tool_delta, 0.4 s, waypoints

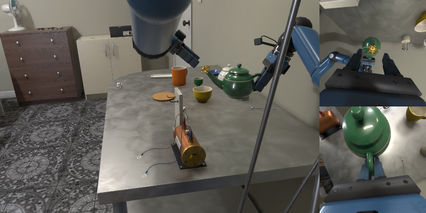R 337 310 903, -48 87 8, 16 0 99, 14. L 114 214 936, 74 66 -11, 15 0 99, 60. Base. Camera 457, -2 38 92, 100 5 0

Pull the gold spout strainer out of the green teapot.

R501500499500501500486 L500500500
